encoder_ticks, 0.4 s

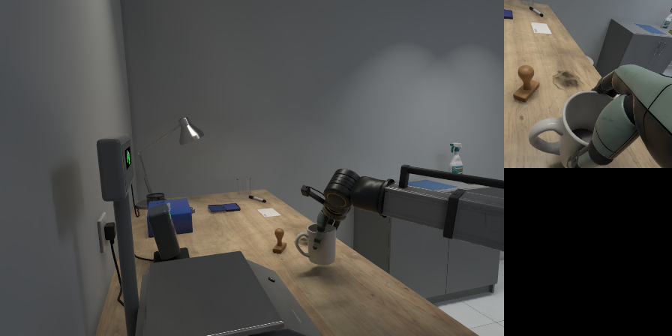R joints -34 95 99 99 -38 -66 85, 697 320 100, 29 21 -93, 77 -63 9, 70, tips 14 4 125, 22 89 125, 4 90 125, -12 88 122. Torso joints 591. Camera -137 729 449, 96 -25 -16, -26 -97 -3
1662,3129,99,99,1621,1292,3021,70,14,4,125,22,89,125,4,90,125,-12,88,122,591

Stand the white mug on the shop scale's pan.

1605,3224,108,108,1637,1211,2966,55,19,45,118,21,68,124,4,79,125,-12,88,122,592
